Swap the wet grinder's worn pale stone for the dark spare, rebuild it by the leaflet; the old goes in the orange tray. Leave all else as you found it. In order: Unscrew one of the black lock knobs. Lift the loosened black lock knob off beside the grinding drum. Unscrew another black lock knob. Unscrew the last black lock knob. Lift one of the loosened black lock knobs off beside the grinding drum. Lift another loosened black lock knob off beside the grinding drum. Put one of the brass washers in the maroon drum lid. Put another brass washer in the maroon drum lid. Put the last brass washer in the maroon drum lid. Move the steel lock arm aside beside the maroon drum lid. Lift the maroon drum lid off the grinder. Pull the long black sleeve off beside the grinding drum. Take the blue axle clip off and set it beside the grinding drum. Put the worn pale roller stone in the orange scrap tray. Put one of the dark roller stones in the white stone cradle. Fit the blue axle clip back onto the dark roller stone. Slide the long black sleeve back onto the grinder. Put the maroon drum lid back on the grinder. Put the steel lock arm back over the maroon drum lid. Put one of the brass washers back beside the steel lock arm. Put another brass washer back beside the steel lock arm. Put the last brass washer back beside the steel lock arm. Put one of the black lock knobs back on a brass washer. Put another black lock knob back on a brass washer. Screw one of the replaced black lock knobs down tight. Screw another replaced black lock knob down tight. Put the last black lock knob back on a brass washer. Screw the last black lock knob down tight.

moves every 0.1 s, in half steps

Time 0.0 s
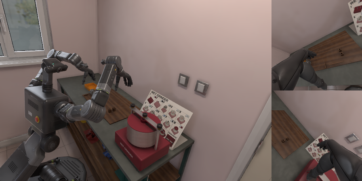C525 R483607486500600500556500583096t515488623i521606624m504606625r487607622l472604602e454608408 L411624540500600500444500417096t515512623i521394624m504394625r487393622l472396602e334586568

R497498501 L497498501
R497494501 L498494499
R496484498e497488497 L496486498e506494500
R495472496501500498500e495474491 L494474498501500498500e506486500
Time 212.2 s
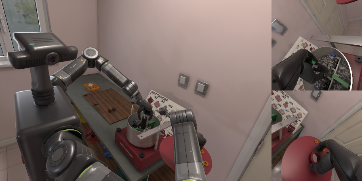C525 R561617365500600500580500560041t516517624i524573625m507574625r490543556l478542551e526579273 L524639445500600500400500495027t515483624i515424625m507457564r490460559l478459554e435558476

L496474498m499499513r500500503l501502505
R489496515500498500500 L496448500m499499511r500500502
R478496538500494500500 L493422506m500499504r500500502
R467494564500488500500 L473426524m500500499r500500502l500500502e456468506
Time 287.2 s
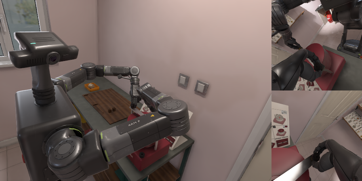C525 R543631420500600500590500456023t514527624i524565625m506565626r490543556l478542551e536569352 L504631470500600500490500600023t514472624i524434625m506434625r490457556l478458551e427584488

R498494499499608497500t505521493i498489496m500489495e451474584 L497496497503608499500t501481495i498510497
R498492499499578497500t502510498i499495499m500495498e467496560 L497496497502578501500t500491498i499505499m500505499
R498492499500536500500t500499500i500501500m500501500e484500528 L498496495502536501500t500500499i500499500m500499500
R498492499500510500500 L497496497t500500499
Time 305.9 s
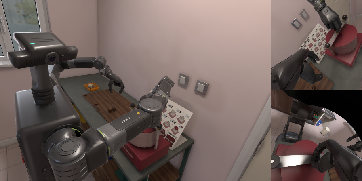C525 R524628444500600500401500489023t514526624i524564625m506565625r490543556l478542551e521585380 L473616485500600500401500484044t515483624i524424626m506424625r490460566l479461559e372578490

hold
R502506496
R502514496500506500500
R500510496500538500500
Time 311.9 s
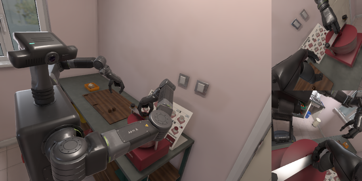C525 R524631445501600499405501530023t513527624i525565626m506565625r490540561l479540555e529594371 L473616485500600500401500484044t515483624i524424626m506424625r490460566l479461559e372578490

R502496496503606499500t505523492i497487496m499489495r500500497l501501498
R500496496502604501500l500500498
R499496497502602501500r500501497l500500498
R499496497502596501500e523476438
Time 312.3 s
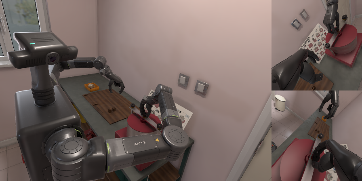C525 R524631445501600499452501588023t514527624i524565626m506564625r490540558l479540553e539596351 L473616485500600500401500484044t515483624i524424626m506424625r490460566l479461559e372578490

R499494497503590499500t504523493m500490496r500501498l500501498
R499494497503586499500
R499496497502584501500e501456492
R499496497502582501500r500501499l500501499
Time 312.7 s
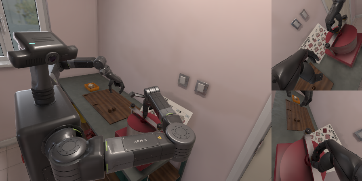C525 R524631445500600500515500599023t514527624i524565626m506564625r490541557l478541551e542588344 L473616485500600500401500484044t515483624i524424626m506424625r490460566l479461559e372578490

R497496497501586498500
R497496497500594500500
R498496499500602500500t505523493r499502499e473472565
R498496499500606500500
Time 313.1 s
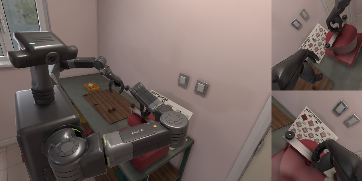C525 R524631445500600500576500565023t513527624i524565626m506564625r490543556l478542551e538582353 L473616485500600500401500484044t515483624i524424626m506424625r490460566l479461559e372578490

R498494499501610498500
R498494499498612499500e448494591
R498496499498612499500e434470592
R498496499500610500500e429462583
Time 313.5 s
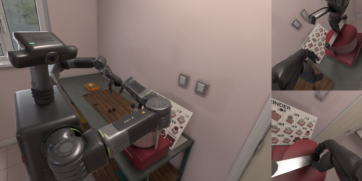C525 R524631445500600500599500487023t513527624i524564626m506564625r490543555l478542551e527579371 L473616485500600500401500484044t515483624i524424626m506424625r490460566l479461559e372578490

R499494497500612500500t507524492
R499496497500610500500e429498573
R499496497500600500500t505517495i498491497m500493497e427482563
R500494500500560500500t501505499i499497499m500498499e449484535
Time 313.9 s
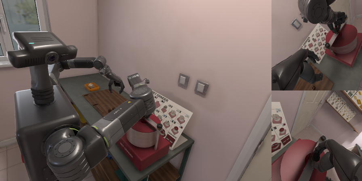C525 R524631445501600500564499423023t513527624i524565626m506565625r490543555l478542551e513576386 L473616485500600500401500484044t515483624i524424626m506424625r490460566l479461559e372578490

Rt499499500i500501500m500501500
R501494498501506503500t500498500i500501500m500501500
Rt500498500i500501500m500501500
Rt500498500i500502500m500502500
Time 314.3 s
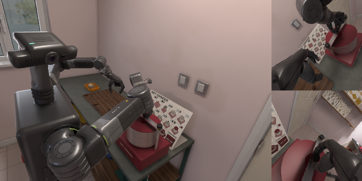C525 R524630445500600500560500420028t512524624i524567626m505568626r490543555l478542551e510575387 L474616485500600500401500484044t515483624i524424626m506424625r490460566l479461559e372578490

R497498497500498500500t501494500i500507500m500505500r500499502l500499501
Rt502495500m501507500r500498504l500499503
Rt502497500m501505500r501497505l500499504
Rm501502500r500499506l501498506
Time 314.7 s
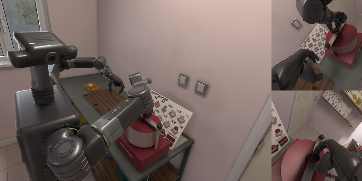C525 R524630445501600500560500420039t514519624i524573626m506574626r490541559l478541553e511575387 L473616485500600500401500484044t515483624i524424626m506424625r490460566l479461559e372578490

Rr500499504
Rl500500503
R500498496r500500502l500500502
Rt501501500r500500502
Rr500500502
Rr500500502
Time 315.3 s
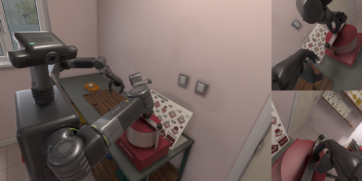C525 R524630445501600500560500420038t515520624i524573626m507574626r490540565l478540559e511575387 L473616485500600500401500484044t515483624i524424626m506424625r490460566l479461559e372578490

Rl501499501
R500498496500472500500e516498487
R500498496500426500500e548502461
R500498496500398500500
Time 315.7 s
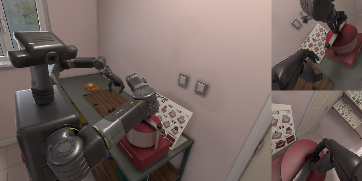C525 R524630445500600500579500438038t515520624i524573626m507574626r490540566l479539560e516575383 L473616485500600500401500484044t515483624i524424626m506424625r490460566l479461559e372578490

R500498496500390500500
R500498496500392500500
R499498497500390500500e558500422
R497498497500390500500
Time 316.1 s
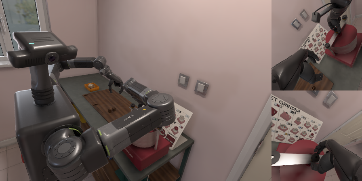C525 R524630445501600500598499517038t515520624i524573626m507574626r490540566l479539560e529572367 L473616485500600500401500484044t515483624i524424626m506424625r490460566l479461559e372578490

R499498497500392500500
R500498496499392502500
R500500496499392502500
R499500497502400501500e525522439
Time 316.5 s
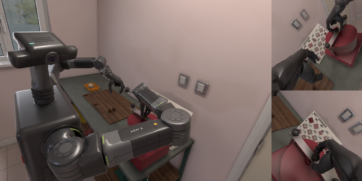C525 R524631445501600499555500584038t515520624i524573626m507574626r490540566l479539560e539577350 L473616485500600500401500484044t515483624i524424626m506424625r490460566l479461559e372578490

R501498498502410501500
R501498498499418502500
R501498498499418502500
R501498498501418503500
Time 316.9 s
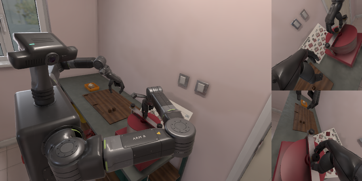C525 R524630445501600500484501599038t515520624i524573626m507574626r490540566l479539560e541583344 L473616485500600500401500484044t515483624i524424626m506424625r490460566l479461559e372578490

R501498498501416503500e496568524
R501498498500410500500e484584554
R502500496500404500500t500502500i500496500m500497500e472562573
R500502496500396500500t500505500i500493500m500494500
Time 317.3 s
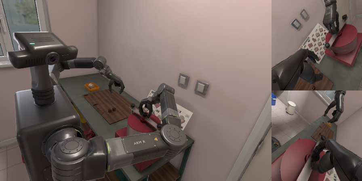C525 R524631445500600500425500566036t515521624i524572626m507572626r490540566l479539560e538597354 L474616485500600500401500484044t515483624i524424626m506424625r490460566l479461559e372578490

R497498497501394498500
R497498497499398497500t500504500i500493500m500494500
R499498497499408497500t500504500i499499500m500494500
R500496496499426497500t500501500m500499499
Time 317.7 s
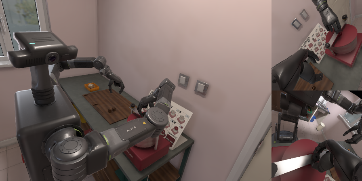C525 R524631445500600501400499505027t516525625i524566626m507567626r490540566l479539560e525594376 L473616485500600500401500484044t515483624i524424626m506424625r490460566l479461559e372578490

R500496496499462497500t500507498i499495498m500497498r500500499l500500499
Rt500517495i499490497m499494497r500500497l500500498
Rt500524492i499487496m499490496l501500497
R502496496499514497500t500519494i499490497m499492497r500500497e511496489
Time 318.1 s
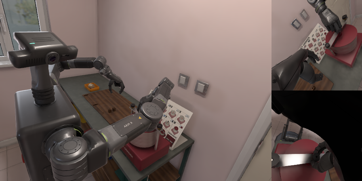C525 R524631445500600500401500490024t516526624i524565625m506565624r490540564l479539558e520591381 L474616485500600500401500484044t515483624i524424626m506424625r490460566l479461559e372578490

R502496496499546497500t500517496m500493498r500500497l501501497
R500496496501574498500t500516496r500500497e568522418
R500496496502594501500t501519495i498489497m500491497r500500497l500500498
R502496496502606501500t502522493i498488497m500490496r500500497l500500498
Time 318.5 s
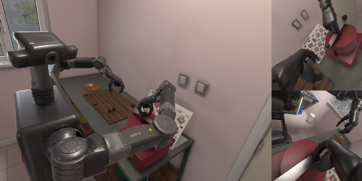C525 R524631445501600500411501546024t514526624i524565625m506566625r490540560l479539555e532595366 L473616485500600500401500484044t515483624i524424626m506424625r490460566l479461559e372578490

R502496496502606501500t503522493l500500498e548506403
R501496498502600501500m499489496r500501497l500501498
R501496498502596501500l500501498
R502496496503592499500t504521493
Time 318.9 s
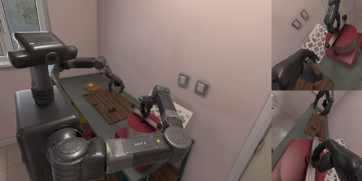C525 R524631445500600500466501594024t514527624i524565626m506566625r490541557l479540552e541595348 L473616485500600500401500484044t515483624i524424626m506424625r490460566l479461559e372578490

R502496496503586499500e509458473
R502496496502584501500r500501499l500501499
R502496496500582500500e496460509
R500496496500586500500
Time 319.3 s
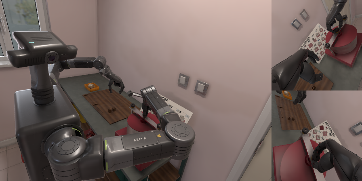C525 R524631445500600500528500596024t515527624i524565626m506566625r490542556l478541551e541587345 L473615485500600500401500484044t515483624i524424626m506424625r490460566l479461559e372577490

R499496497500594500500t503521494r499502499e483470547
R500496496500602500500
R500496496500606500500e463476580
R501496498500610500500
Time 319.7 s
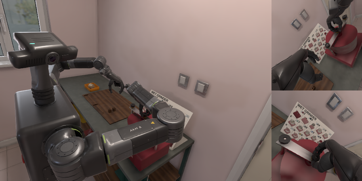C525 R524631445500600500587500550024t516526624i524564626m506565625r490543556l478541551e536581357 L473616485500600500401500484044t515483624i524424626m506424625r490460566l479461559e372578490

R500496496500612500500
R500496496500612500500e439478590
R500496496500610500500e430460586
R499496497500608500500
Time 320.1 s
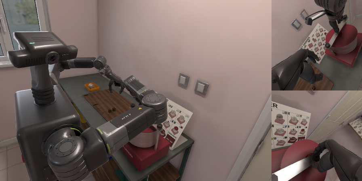C525 R524631445500600500595500468024t515526624i524564626m506565625r490543556l478541551e524577375 L474616485500600500401500484044t515483624i524424626m506424625r490460566l479461559e372578490

R500496496500608500500e432502571
R500498496500600500500t502517495i498492497m500493497e427484563
R499496497501564498500t501506499i499497499m500498499
R499494497500524500500t500499500i500501500m500501500e476496516
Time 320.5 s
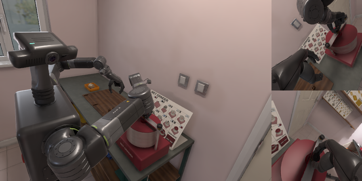C525 R524631445501600500560499420025t515526624i524565626m506566625r490543556l478541551e511576387 L473616485500600500401500484044t515483624i524424626m506424625r490460566l479461559e372578490

R500496496i500501500
R500496496500492500500t500498500i500501500m500501500
R500500496500452500500t500498500i500502500m500502500e531504476
R499498497500412500500t500495500i500507500m500506500r500499501l500499501
